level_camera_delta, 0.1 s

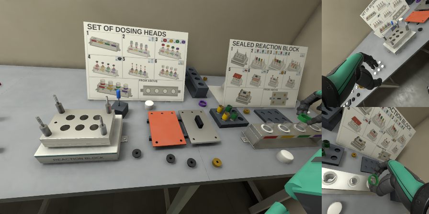R 535 270 339, 0 100 0, 22 0 98, 30, tips 15 24 124, 23 69 125, 6 69 125, -10 42 56, -22 42 51. L -380 165 51, 0 100 0, -8 0 -100, 37, tips 15 -21 124, 23 -73 126, 6 -73 125, -10 -40 66, -22 -39 60. Base. Head -30 28. Camera 389, 8 64 76, 99 -12 0

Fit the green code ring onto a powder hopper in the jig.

R512507496499505500485t501512497i499494499m500494498r500500501l500500500 L500500500500500500501t500500500i500500500m500500500r500500500l501500499 B500500500
